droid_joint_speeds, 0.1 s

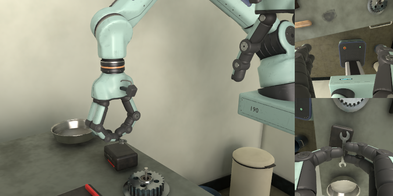R joints -1 47 2 84 -44 63 -6, 671 -215 79, 0 0 -100, 99 16 0, 1, tips 0 -13 158, 15 11 160, -15 10 160. L joints -30 19 -10 106 -39 76 98, 504 128 281, 0 0 -100, 0 -100 0, 152, tips 0 92 177, 15 -91 178, -15 -91 178. Torso joints 520. Camera 942 446 387, -47 -84 -27, -87 49 0

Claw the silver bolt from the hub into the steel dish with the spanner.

[-0.04, 0.00, 0.01, 0.02, -0.01, 0.00, 0.00, 1.00, 0.000, 0.000, 0.000, 0.000, 0.000, 0.000, 0.000, 0.000, 0.000, 0.00, 0.00, 0.00, 0.01, 0.00, 0.00, 0.00, 0.00, 0.000, 0.000, 0.000, 0.000, 0.000, 0.000, 0.000, 0.000, 0.000, 0.000]
